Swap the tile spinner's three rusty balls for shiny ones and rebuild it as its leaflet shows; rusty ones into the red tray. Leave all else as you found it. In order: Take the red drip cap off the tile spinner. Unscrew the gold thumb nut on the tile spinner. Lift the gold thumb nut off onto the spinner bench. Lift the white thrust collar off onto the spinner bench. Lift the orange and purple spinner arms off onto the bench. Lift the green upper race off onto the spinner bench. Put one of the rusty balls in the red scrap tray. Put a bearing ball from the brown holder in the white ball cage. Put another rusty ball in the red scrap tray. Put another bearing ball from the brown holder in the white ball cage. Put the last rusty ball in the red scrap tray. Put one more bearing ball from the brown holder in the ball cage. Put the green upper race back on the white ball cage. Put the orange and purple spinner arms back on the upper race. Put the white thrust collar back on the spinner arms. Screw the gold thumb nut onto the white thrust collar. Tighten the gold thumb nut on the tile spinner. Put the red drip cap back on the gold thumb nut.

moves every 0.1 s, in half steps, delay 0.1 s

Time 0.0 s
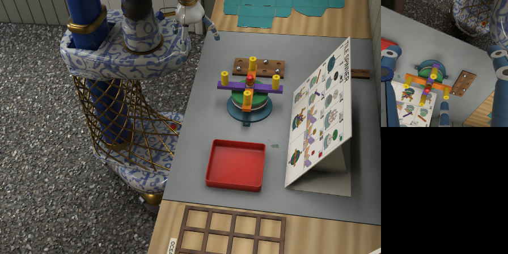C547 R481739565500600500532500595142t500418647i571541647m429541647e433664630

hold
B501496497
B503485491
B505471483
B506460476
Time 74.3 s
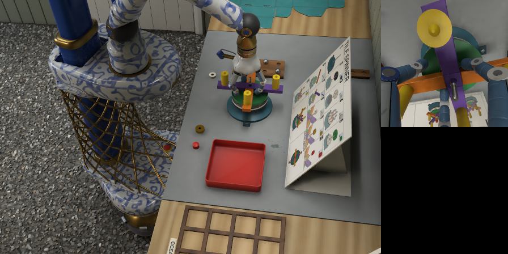C547 R524782554500600500582500557060t500462647i533519647m467519647e454679569

Rt500505500i495498500m505497500
Rt500505500i495497500m505497500
Rt500505500i498499500m505497500
Rt500505500i500500499m501500500
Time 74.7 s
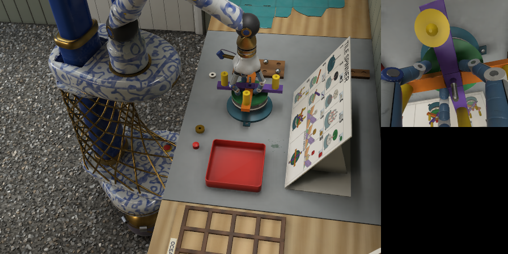C547 R524782554500600500582500557050t500468647i529517647m471516647e454679569

R500500500t500505500
Rt500505500m500501499
Rt500505500
Rt500505500
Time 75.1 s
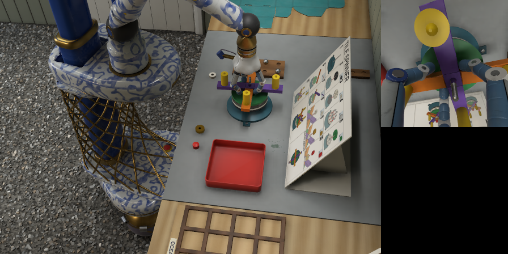C547 R524782554500600500582500557047t500475647i530517646m471516647e454679569

Rt500505500i500501500
Rt500505500
Rt500505500
Rt500505500
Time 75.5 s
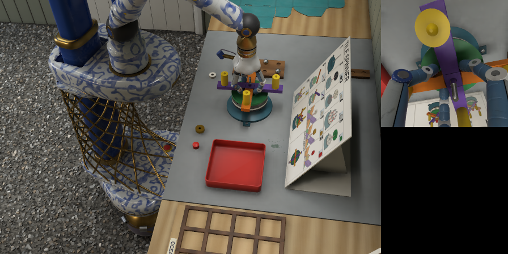C547 R524782554500600500582500557043t500481647i530518646m470517647e454679569

Rt500505500
Rt500505500
Rt500505500
Rt500503500
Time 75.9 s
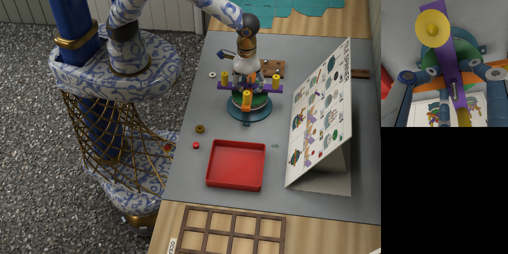C547 R524782554500600500582500557039t500487647i530518646m470517647e454679569

Rt500509495i488492496m514492495
Rt500518488i475485489m527485488
Rt500525482i467480481m535480479
Ri468482482m534480480
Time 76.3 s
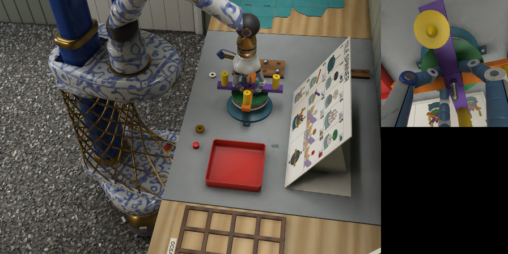C547 R524782554500600500582500557034t500489645i528516645m473516646e454679569

Rt500523485m533480481
hold
hold
hold
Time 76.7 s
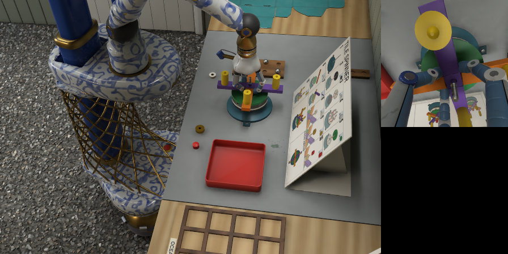C547 R524782554500600500582500557033t500490645i527516645m473516646e454679569

R500476500t500523485i468482482m533480480
R500452500
R500436500
R500430500500502500500
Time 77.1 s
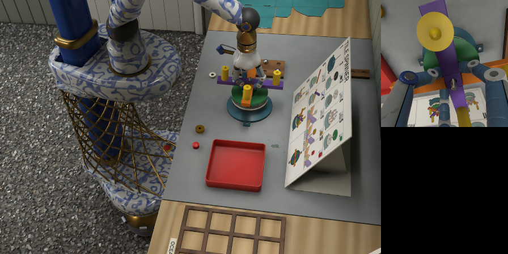C547 R524775554500600500582500557033t500490645i527517645m473516646e453678571

R499426508
R495426521
R488446555
R480474588
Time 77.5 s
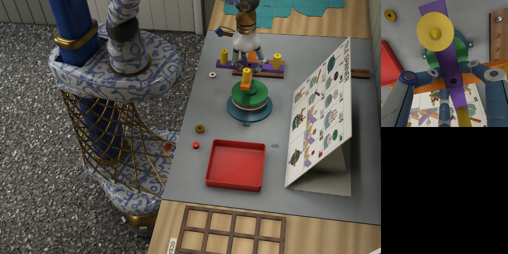C547 R523760558500600500583500556033t500490645i527517645m473516646e448674576

R477490605
R477496608
R478498607
R477500608
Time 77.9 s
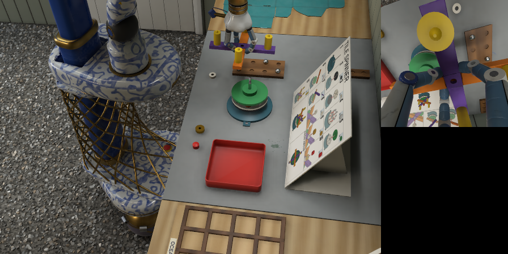C547 R518758580500600499583500556033t500490645i527517645m473516646e442668588

R477500608
R477498608
R478498607
R478500607
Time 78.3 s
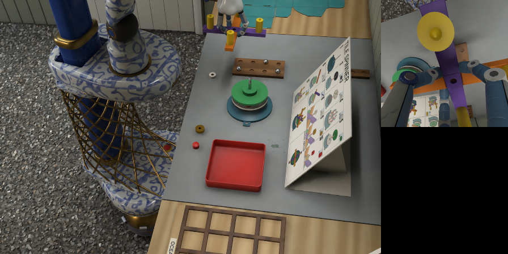C547 R513758604500600499583500556033t500490645i527517645m473516646e438666597

R478504607i468481481m534479479
R479514604
R481538590
R485566572
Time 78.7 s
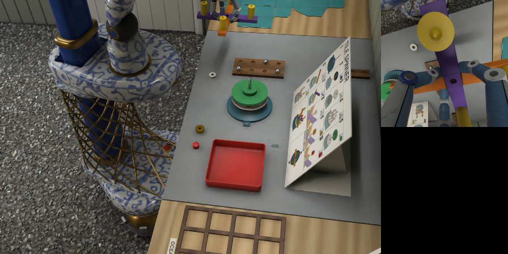C547 R508761627500600499583501556033t500490645i527517645m473516646e437665601

R492588543e563518482
R497602520
R499606506
R498604501
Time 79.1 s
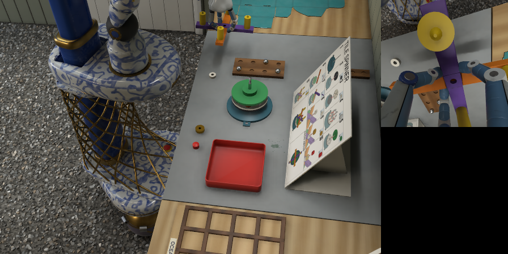C547 R506781636499600500583501556033t500490645i527517645m472515646e451669598

R499592498
R500576497
R500552497
R499532498
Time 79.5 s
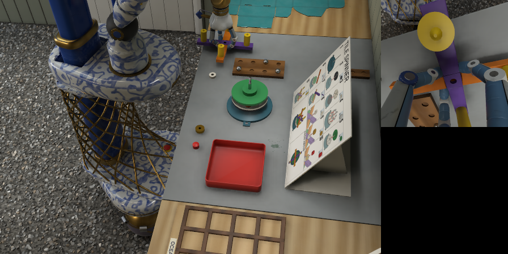C547 R506800636499600500583501556033t500490645i527517645m472515646e465677598

R499514498
hold
hold
hold
hold
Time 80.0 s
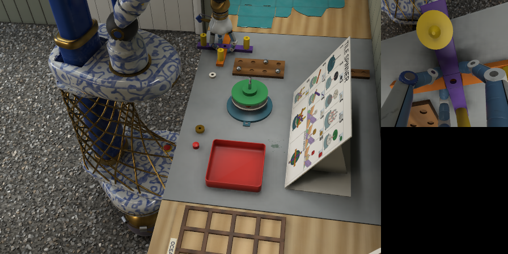C547 R506803636500600500583500556033t500490645i527517645m472515646e467678599

hold
R502498499
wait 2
Rt499522485m535480479
hold
R500500497t500512494i482490493m519489492
Rt500501500i499500500m500500501
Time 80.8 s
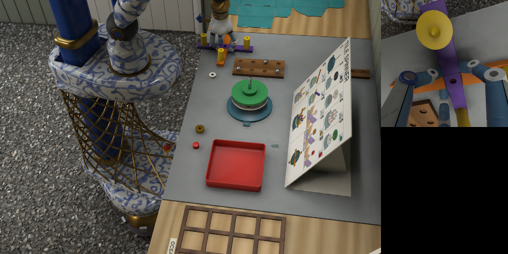C547 R506803636500600500583500556033t500489645i527516645m473515646e468678599

R500500500t500499500i500501500m499500500
R500500500500502500500t500499499i501501500m499501500
Rt500499499i501501500m499501500
R500500500500502500500t500498499i501501500m498501500
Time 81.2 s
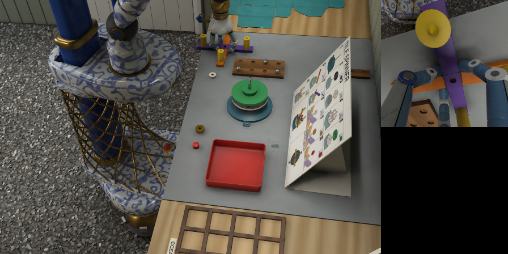C547 R506803636500600500583500556038t500487646i529517646m471516646e468678599

R500498500t500486500i508505500m492505500
Rt500471500i515509500m485509500
R500482500t500471501i518510500m483511500
R500456500i512506500m489507500
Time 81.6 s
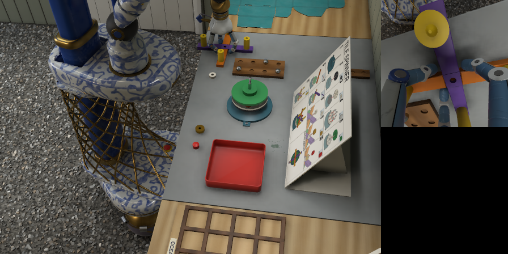C547 R506803636500600500584500555058t500472646i536522646m464520646e467678599

R499428498i505502500m496502500
R499406498500502500500i499499500m501499500
R500394497498508501500i497498500m503498500
R503390493498516501500i496498500m504498500
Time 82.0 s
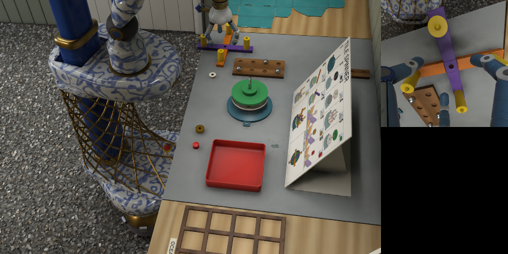C547 R506788636501600500584499555086t500454646i547527646m454526646e457672598

R507398475501524502500i496498500m504498500
R514414448501528502500i496498500m504498500
R521438423501526502500i496498500
R525466405500524503500
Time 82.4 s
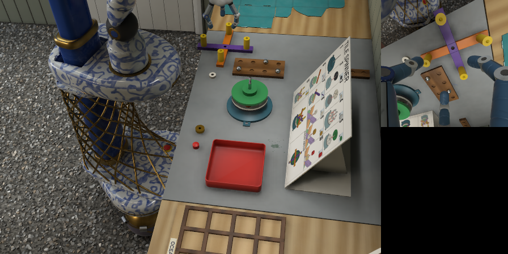C547 R508767630501600500591499541080t500454646i542525646m458524646e441666601

R527486394498524501500
R528498391498522501500
R528500391498522501500
R528500391499522498500
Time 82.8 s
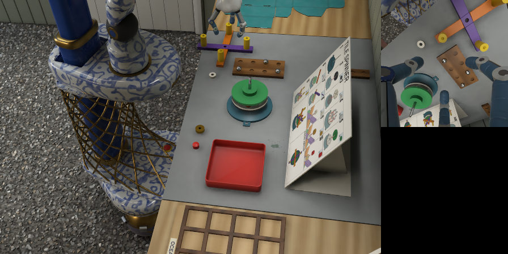C547 R514762608500600501597500524077t500454646i540523646m460523646e440666597

R528500391499520498500e518512457
R526500392497520500500
R529500393498522501500
R530500395499522498500
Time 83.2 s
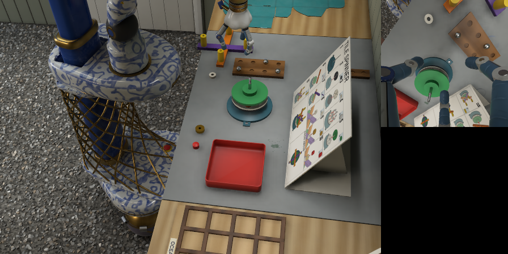C547 R520762584500600500600500508077t500454646i540523646m460523646e445669588

R528508396499522498500
R525522401497522500500
R519540424497522500500
R511556460499518498500
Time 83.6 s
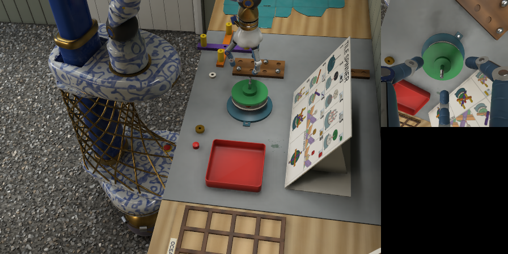C547 R526764561499600501600501491077t500454646i540523646m460523646e451674578

R503548488499512498500
R502522499
hold
R498500501
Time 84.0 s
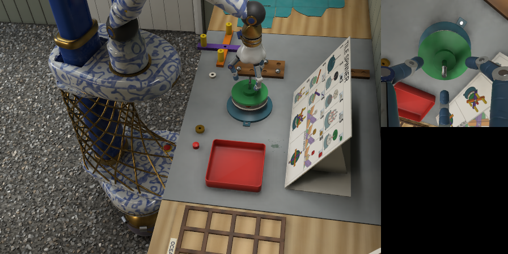C547 R528773556500600500598500482077t500454646i540523646m460523646e455678574

hold
R500508500t500505500i496497500m504498500
R500524500
R500538500t500505500m504498500
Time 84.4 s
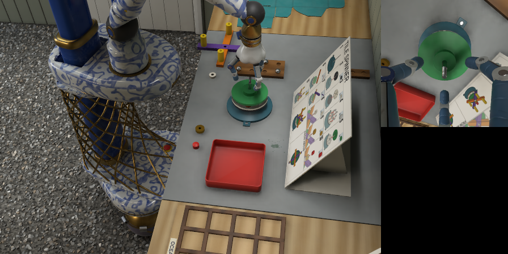C547 R528774556500600500598500482075t500455646i539523646m460523646e455678574

R500544500t500503500i495497500m505497500
R500542500t500512498i485491497m515491497
R500532500t500502500i497499500m503498500
R500518500t500497501i503502501m497502501
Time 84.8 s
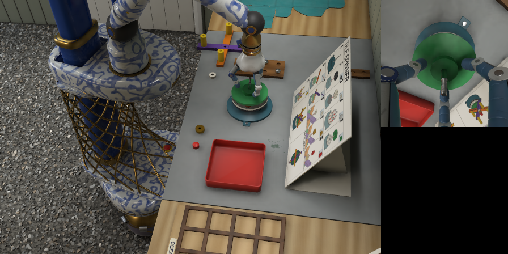C547 R528783556500600500598500482058t500462646i532518646m468519646e458680572

Rt500494501
hold
R500500500i502501500
hold
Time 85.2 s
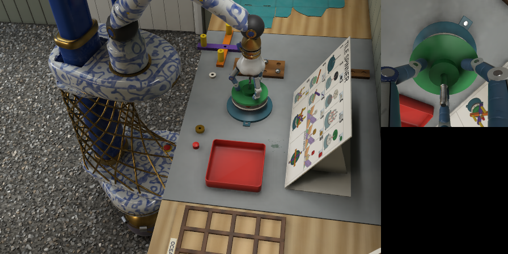C547 R528785556500600500598500482064t500460647i534520647m466520647e459681571

Rt500505500i496497500m505497500
hold
Rt500505500
Rt500505500i496498500m505497500
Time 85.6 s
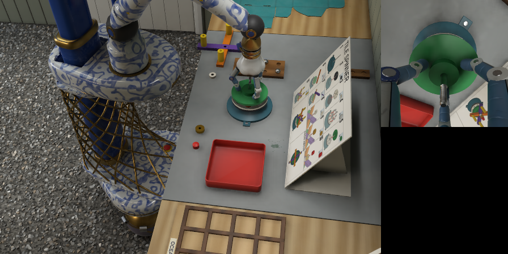C547 R528785556500600500598500482058t500463647i532518647m468518647e459681571

Rt500505500i496498500m505497500
Rt500505500i496498500m505497500
Rt500502500i496498500m505497500
Ri499499499m502499499
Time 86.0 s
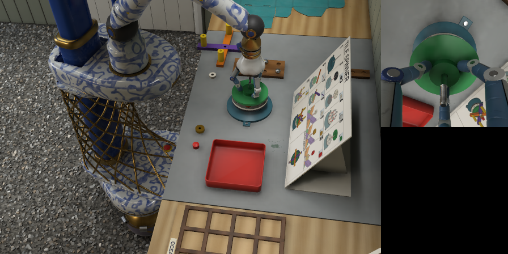C547 R528785556500600500598500482048t500468647i528516647m473516647e459681571

Rt500508498i491495497m510494496
Rt500515495i483490493m518489492
Rt500519493i478488490m522487489
hold
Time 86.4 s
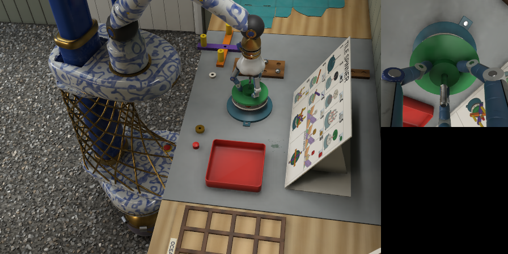C547 R528785556500600500598500482045t500469647i527515646m474515646e459681571

hold
Rm521487490
hold
hold
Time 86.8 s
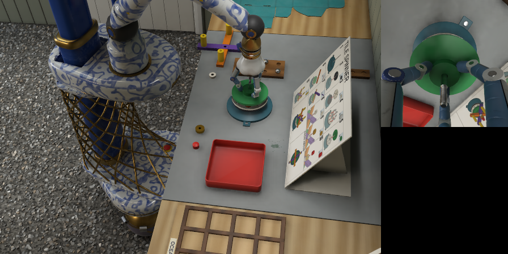C547 R528785556500600500598500482044t500470646i526515646m475515646e459681571

hold
hold
R500498500
hold
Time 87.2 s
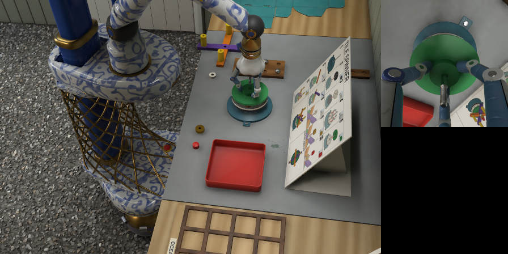C547 R528785556500600500598500482044t500470646i526515646m475515646e459681571

hold
R500476500
R500452500t500518493i478487490m522486490
R498438501
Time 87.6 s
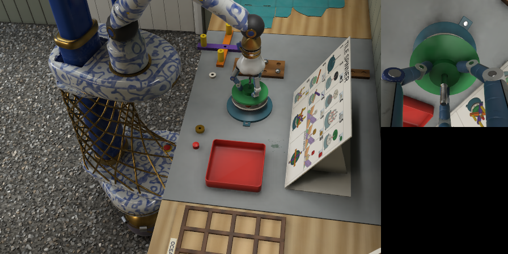C547 R528784556500600500598500482044t500470646i526515646m475515646e458680572

R500434500
R500430500
R501430502
R511432519
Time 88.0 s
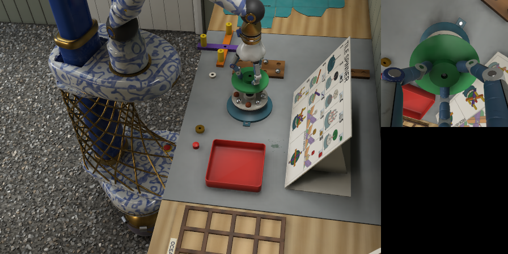C547 R528769556500600500598500482044t500470646i527514646m475515646e454676575

R522438541
R534462567
R545486586e528508515
R550498597e537514513
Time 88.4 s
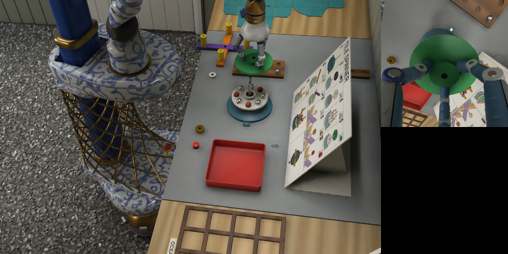C547 R532757565500600500598500482044t500470646i527514646m475515646e454675580

R550500597
R550500597
R550500597t500519492i477488490m521485489
R549500598
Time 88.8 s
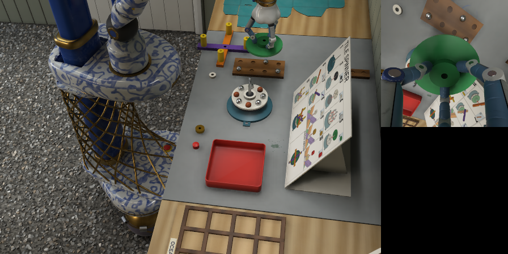C547 R543757586499600500598501482044t500470646i527514646m475515646e463678584

R547498597
R549498595
R550500597
R550508597
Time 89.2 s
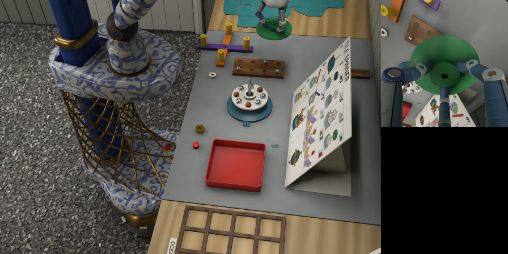C547 R553757608499600500598501482044t500470646i526515646m475515646e474685592

R548518594
R544540584500500497500
R536562570
R525584548
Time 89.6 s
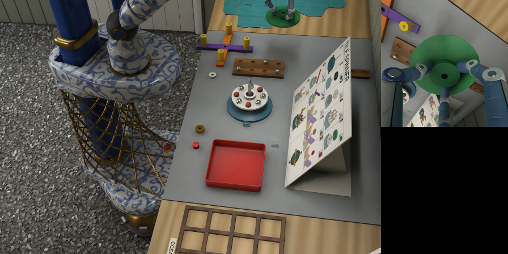C547 R564762629499600500598501481044t500470646i526515646m475515646e486696604

R514598527
R506604508
R501606502e517530490
R499592498e516528488
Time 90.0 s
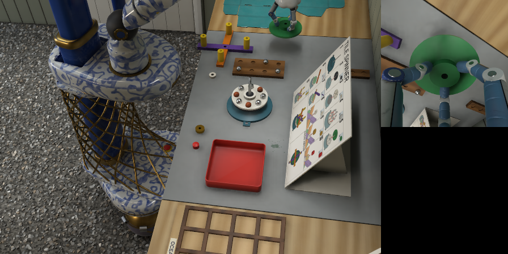C547 R567782636499600500598501481044t500470646i526515646m475515646e493705608

R499574496
R498552497
R498532497
R499514498
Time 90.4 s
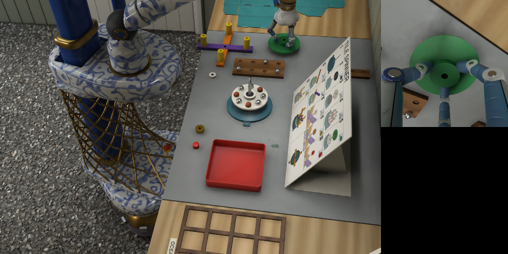C547 R567799636500600500598500481044t500470646i526515646m475515646e496711607

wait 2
Rt500517494i482489492m518488492
Rt500508499i487492496m513491496
Rt500488505i507504505m493503504
Rt500467504i531518504m471516504
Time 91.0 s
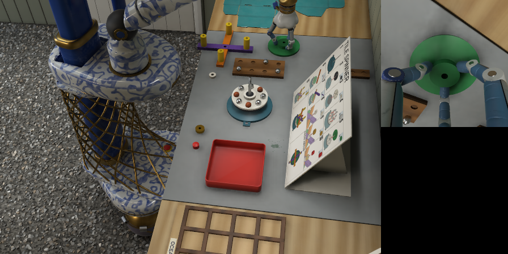C547 R567801636500600500598500481044t500470647i527515646m475515647e496712607

Rt500458502i540524501m461522502
Rt500463497i531519499m464521497
Rt500479495i520512495m477514494
Rt500490496i511507496m489507496
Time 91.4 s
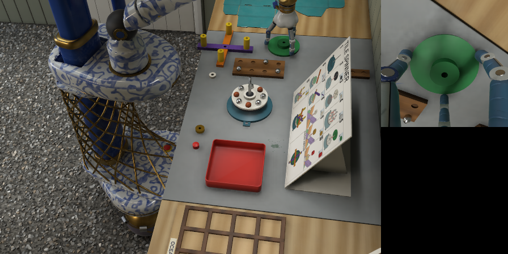C547 R567801636500600500598500481124t500428650i560535650m440534651e496711606

Rt500495498
Rt500499500
Rt500499500
hold
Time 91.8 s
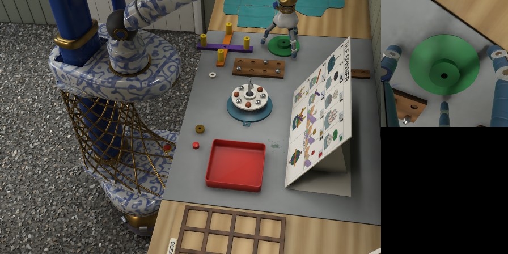C547 R567801636500600500598500481142t500418647i571541647m429541647e496712607

R499486498t500508500i495497500m505497500
R500462500t500512500i490494500m510494500
R500440500500498500500t500511500i490494500m510494500
R499426498502498499500t500508499i491494499m509495499
